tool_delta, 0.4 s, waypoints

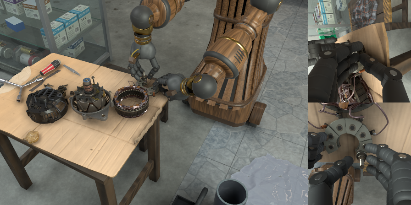R -50 696 914, 0 100 0, -93 0 36, 22, tips 0 -20 145, 23 19 146, 0 20 147, -23 19 147. L 14 716 857, -55 54 64, 34 84 -42, 0, tips 0 7 144, 23 -4 146, 0 -7 147, -23 -8 148. Camera 1242, -1 68 74, 100 2 0

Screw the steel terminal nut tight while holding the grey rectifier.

R498501501500500408501t500500500i500500500m500500500r500500500 L500501500500500500500t500498500i500500500m500504499r500504498
